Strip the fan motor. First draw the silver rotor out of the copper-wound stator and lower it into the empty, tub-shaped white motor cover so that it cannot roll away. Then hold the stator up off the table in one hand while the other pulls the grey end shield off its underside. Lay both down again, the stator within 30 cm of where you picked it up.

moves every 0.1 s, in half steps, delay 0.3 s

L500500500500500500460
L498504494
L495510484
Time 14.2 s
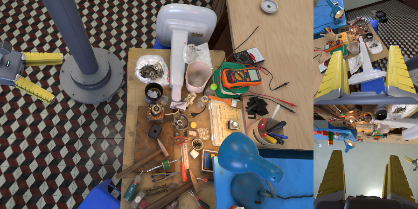C568 R435640322590544499503496600110e301585319 L551633459478546414403502526110e513596579

L489520465500498500500
L484532443500496500500
L478544421
L476552409498496500500
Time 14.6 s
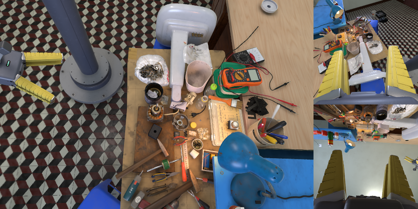C568 R435640322590544499503496600110e301585319 L550635455478546414403502525097e514599577

L473556404498494500500
L471558402500492500500
L473558400500494500500
L473558400500494500500
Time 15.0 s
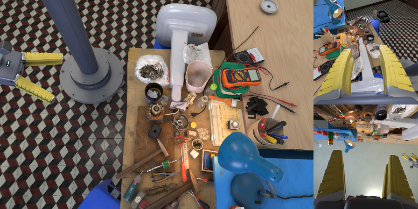C568 R435640322590544499503496600110e301585319 L545645438481546413403502523071e517613566

L473558402500494500500
L473558404500494500500
L473558402500494500500
L471560402500492502500
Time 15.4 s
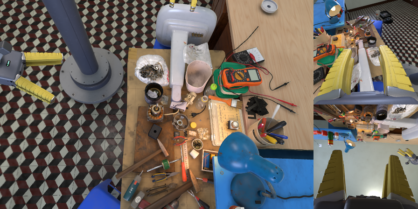C568 R435640322590544499503496600110e301585319 L539657417484545412402502519071e519626550

L473558402500492500500
L473560404500494500500
L473558404500494500500
L473560402500494500500
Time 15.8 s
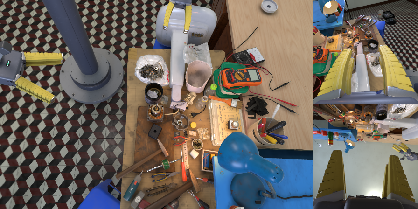C568 R435640322590544499503496600110e301585319 L534668399487545412401501515071e519635536

L473560402500494500500
L473560402500492500500
L473560404500492500500
L473560404500494500500
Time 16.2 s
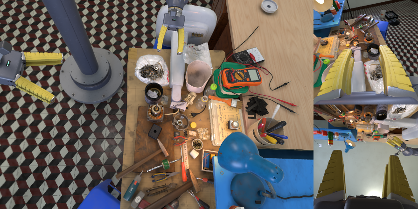C568 R435640322590544499503496600110e301585319 L527681376490544411401501512071e513648512

L475560404500494500500
L475558404500492500500
L478554415
L481546429500494500500
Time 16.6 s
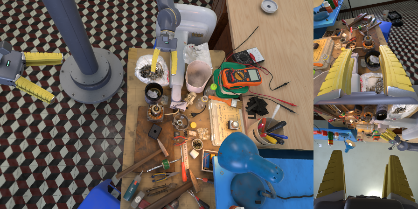C568 R435640322590544499503496600110e301585319 L522692358493544410400500508071e508653497

L491532453
L494520472
L501510490502498500500
hold
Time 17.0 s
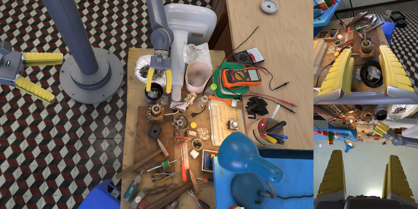C568 R435640322590544499503496600110e301585319 L517702341496543410400500505071e499656477

hold
hold
hold
L500502500
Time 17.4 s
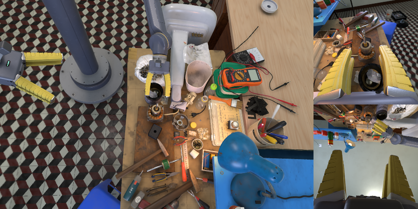C568 R435640322590544499503496600110e301585319 L517703338497544410400500504071e497656472

L500504496
L499506488
L498510474
L499518462
L499522452
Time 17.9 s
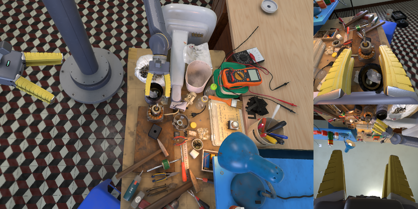C568 R435640322590544499503496600110e301585319 L517704338497544410400500504071e497656472

L500524448
L498524450
L499520458500498500460
L500516472500498500460
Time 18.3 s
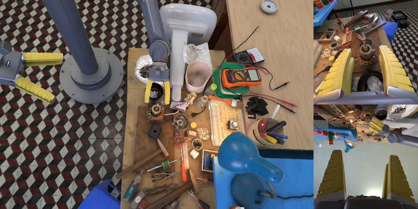C568 R435640322590544499503496600110e301585319 L517707330496544410400500504071e494654462

L501510484500500500460
L501504492
L500500496502500500460
L500502500502500500460
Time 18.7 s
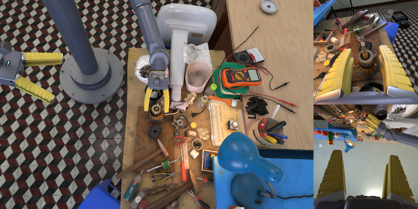C568 R435640322590544499503496600110e301585319 L516711322496543410400499504071e486650448

L502500500500500498460
L500500500500500500490
L500502500500500500490
L500502500500500500490
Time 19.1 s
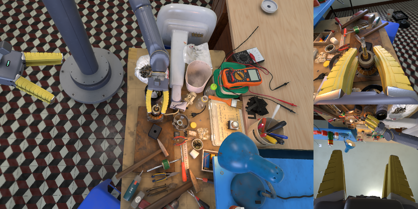C568 R435640322590544499503496600110e301585319 L516711322496544410400500504041e486649446

L500502502500500498490
hold
hold
R500500500510504499500 L502496500
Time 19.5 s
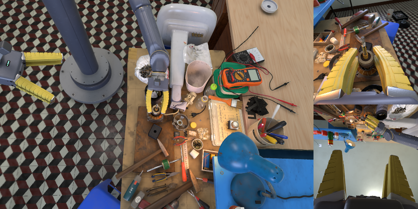C568 R435640322590544499503496600110e301585319 L516711321496544410400500504040e486649445

R500500500524512500500 L502486500
R500500500542522501500 L502468500
R500500500560530500500 L502454500500500500500
R500500500570534499500 L502440500
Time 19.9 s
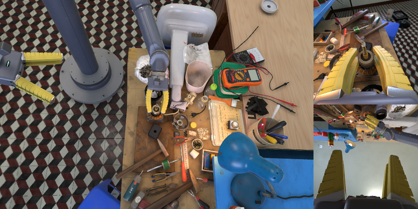C568 R435640322590544500505491599110e301585319 L516711322496544410400500504040e486649446

R500500500574536499500 L498432500
R500500500572536499500 L498424502500500500500e542490533
R500500500568534499500 L504426506502498502500
R500500500552526500500 L515438513506492504500
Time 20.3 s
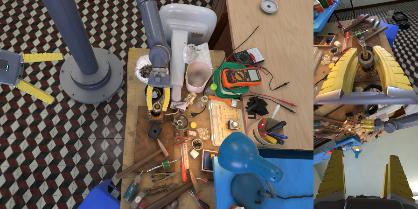C568 R435640322590544500527445579110e300586320 L517699322497544410400500504040e495648454

R500500500534516500500 L532452526510486503500
R500500500516508501500 L547470541514480505500
L564484552520474505500
L570498557525470506500
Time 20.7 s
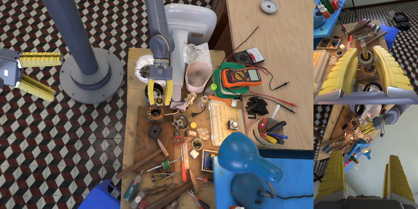C568 R435640322590544500539420546110e300588320 L520687324501548412400499498040e501647460

L572504559525468506500
L572510561525468506500
L572510561525468506500
L572510561526468506500e543462509
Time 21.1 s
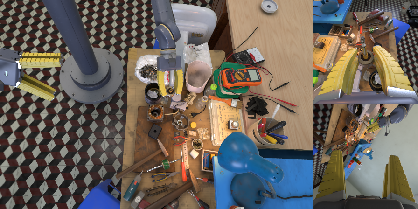C568 R435640322590544500540419544110e300588320 L531685334513560421402496481040e505646465

L572508561526468506500e557442506
L573508563526468506500e556436502
L571510563526470506500e550434496
L570508561526470506500e547426489
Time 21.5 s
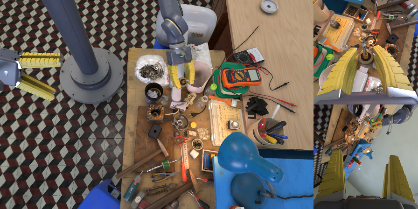C568 R435640322590544500540420544110e300588320 L546687347527573437409498458040e510643468

L570508561527468508500e545420481
L568506561527468508500e536422477
L562504558525472506500e526432474
L549502545518478505500e516446473
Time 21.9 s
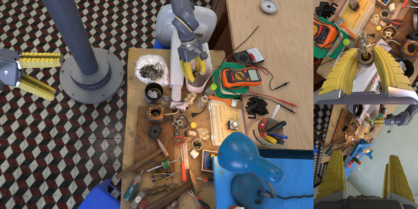C568 R435640322590544500540420544110e300588320 L561689360535584458420503439040e521629468

L536502530514484503500e508460477
L519500517e505474484
L507498508504496502500e503484492
Le502492496
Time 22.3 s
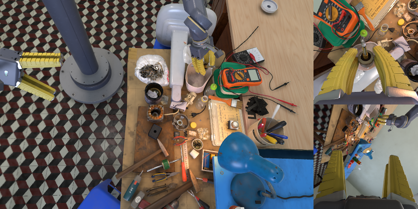C568 R435640322590544500540420544110e300588320 L574691371538590480434511426040e527614462

hold
hold
L500508500
L500518500
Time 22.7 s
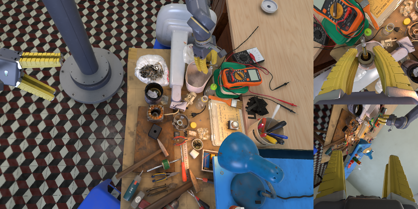C568 R435640322590544500540420544110e300588320 L575691372537591482435512425040e528612461

L498536500
L498552500
L498568500
L498576500
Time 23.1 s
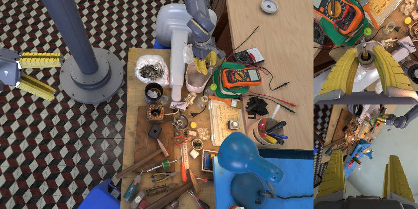C568 R435640322590544500540420544110e300588320 L575694372537591482435512425040e527613461

L498574500500500498500
L498568500
L500556500
L498544500
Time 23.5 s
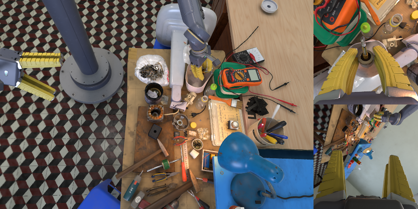C568 R435640322590544500540420544110e300588320 L574708372537591482435512425040e521620456

L500528500502500500500
L500516500502500500510
L500504498500500500506
hold
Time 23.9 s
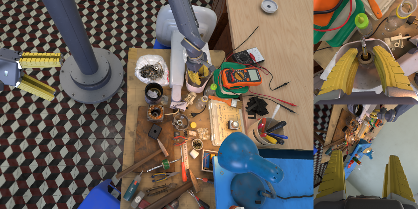C568 R435640322590544500540420544110e300588320 L574720372538591482435512425040e510627447

hold
hold
hold
hold
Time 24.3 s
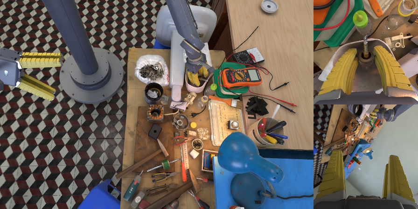C568 R435640322590544500540420544110e300588320 L574721372538591482435512425047e509627446

hold
R508506497504502500500 L500492502
R516514495508504503500 L498480502
R531526490515508507500 L498456502
R543538485521512511500 L492438501500502500500e558460548
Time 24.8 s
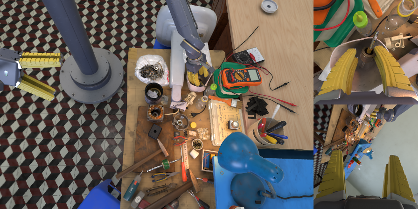C568 R435640322590544500540420544110e300588320 L574720372538591482435512425047e509627446

R555550482527516512500 L488426499e562448548
R563554480531518516500 L478426496498506500500
R567556477533518516500 L465442484494512500500
R567558477533518516500 L452464471488520501500
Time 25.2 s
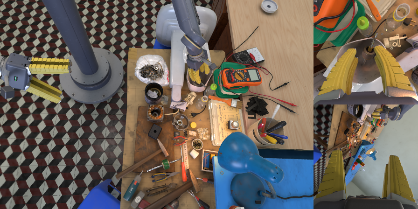C568 R441645320588548500545417533110e306595319 L574712372538591482435513425047e518623454

R565560477531520516500 L437486456484526499500
R565556479531520516500 L428500447480532497500
R565556479531518516500e584552498 L424508443480534497500
R565556477533518516500 L424508441478536496500
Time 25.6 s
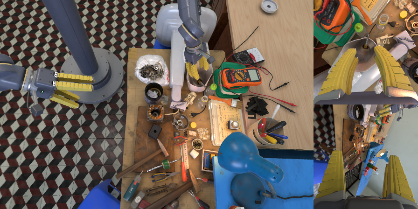C568 R456658315581558502558419504110e325612316 L565700368537589473427509432047e526617463

R565558477533520516500 L422508441478536496500
R567556477531520516500 L422508443478536498540
R567558479531518516500 L422508443478534498540
R565558477531518516500 L422508441478534498540
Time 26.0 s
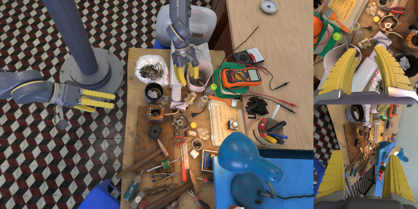C568 R470670311575566507565428478110e342621315 L549701356530583452413503451047e523623465

R565558477531518516500 L420508442478536496540
R567556477531520516500 L424508443478536496540e477518480
R565554479531518516500 L428508449480532497531e480510473
R559552480529518516500 L439506454482528497500e482502471
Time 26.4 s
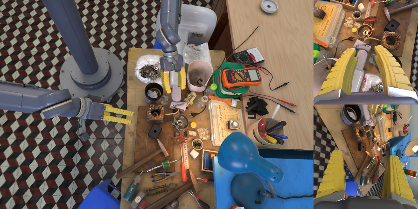C568 R483682306569572514568444454110e362627317 L533703344517574435404499473060e518629463

R549542483523514512500 L454504467488520499500
R535530487515512509500 L471502480492514499500
R520518493508508505500 L485500491
hold
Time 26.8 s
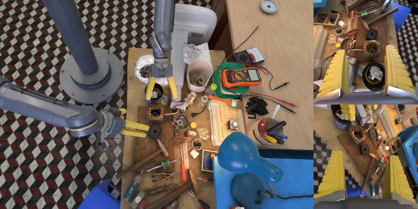C568 R495692302563574522567462437110e379629320 L521704335505565424400500493098e515631459

R502502498
hold
L500500500
hold
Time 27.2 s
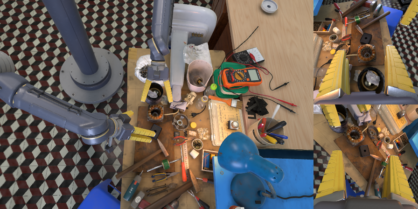C568 R500696301561575525565470430110e389630323 L516704332501562421400500499098e514630456

hold
L500506496
L499516492
L499530484
L498540478
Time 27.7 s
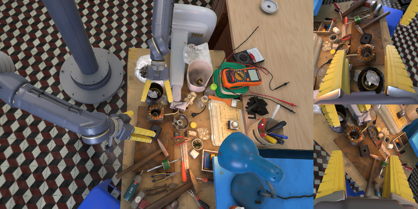C568 R500696301561575524565470430110e389630323 L516704332501562421400500499098e514630456

L498536478e476472438
L499526484500500500500
L501520488e480456437
L503520490e472462438
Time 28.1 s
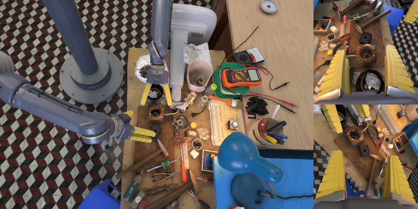C568 R500696301561575524565470430110e389630323 L516711329500562421400500500098e509628446

L507516487e466474444
L503522488
L501530484500500500460
L499526482500500498460
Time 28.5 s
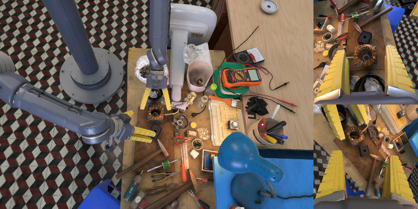C568 R500696301561575524565470430110e389630323 L516715326500561421400500500098e504621434

L497518486502498498460
L501510492502498500460
L502508498500498500460
L500504500500500500460
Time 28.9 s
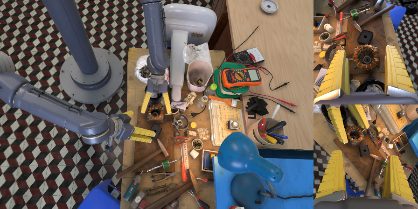C568 R500696301561575524565470430110e389630323 L516720323500561421400500500096e494624429

R500502500 L500504502500500500490
L500504500500500500490
L500504500500498500490
hold
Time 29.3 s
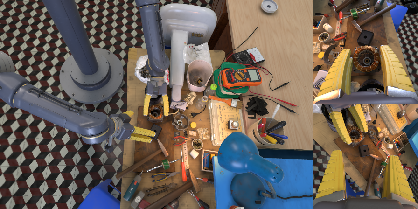C568 R500696301561575524565470430110e389630323 L517720322500561421400500500076e491627428

hold
hold
hold
L500506504500496500500
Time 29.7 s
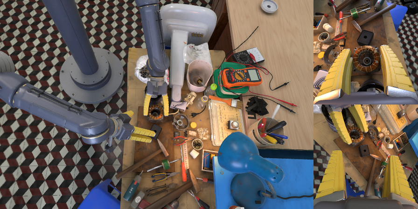C568 R500696301561575524565470430110e389630324 L517720322500561421400500500076e491627428

L498506506500492500500
L495510508500488500500e524516530
L493510509500488500500e523528540
L493508509500490502500
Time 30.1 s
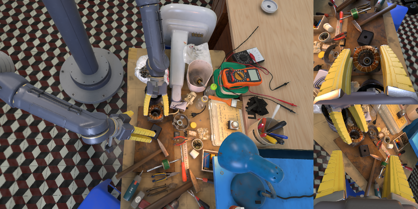C568 R500696301561575524565470430110e389630324 L517720322501561421400500498076e491627428

L484508507500490502500
L486506507500490502500
L497504510500486500500
L505504512500482500500
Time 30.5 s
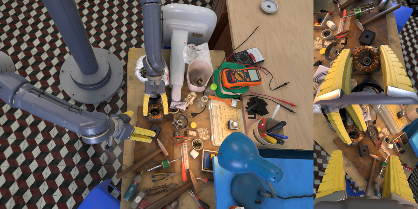C568 R500696301561575524565470430110e389630324 L516720323507561421400500491076e496629434

L505504514500480500500e461566541
L503500510500480500528e448564532
R500500500 L505500508498486500500e437560520
L506502506e445544510
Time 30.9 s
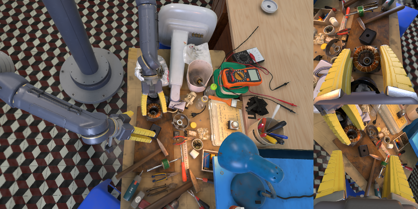C568 R500696301561575524565470430110e389630324 L515720324515562423402500481076e494641444

L506504506500496500500
L504502504
hold
hold
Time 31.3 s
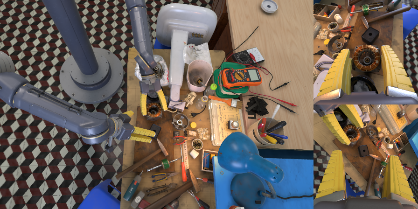C568 R500696301561575524565470430110e389630324 L515721326521562424404500473092e482653448

hold
hold
L498500498500506500500
L498500494500512500500
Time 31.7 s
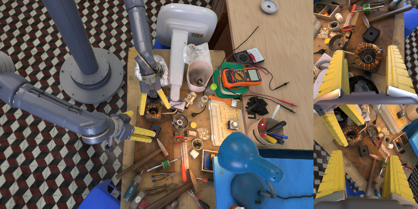C568 R500696301561575524565470430110e389630324 L516721326521562424404500473105e482653449

L499500492500516500500
L495502492500518500500e525474484
L497502492500520500500e521472480
L497502492500520500500e514472477
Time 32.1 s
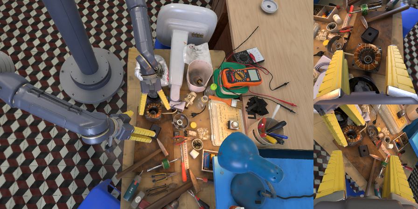C568 R500696301561575524565470430110e389630324 L515721325517562423402500478105e484652448

L499500490500520500500e506472472
L497500492502520502500
L497500492500520502460
L497498492500518500460
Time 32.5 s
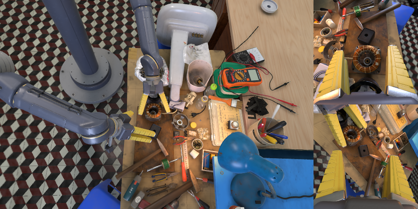C568 R500696301561575524565470430110e389630324 L515722323506562421400501493105e488645442

L493500492500514500460
hold
L498502498500502500460
L500500500500500498460
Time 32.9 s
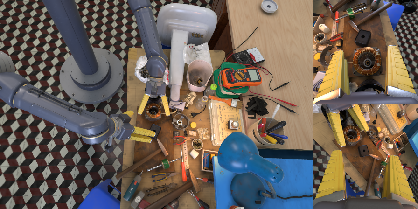C568 R500696301561575524565470430110e389630324 L514721322496562421400500504103e485641437

L500500500500500500490
L500500500500500500490
L500500500500500500490
hold
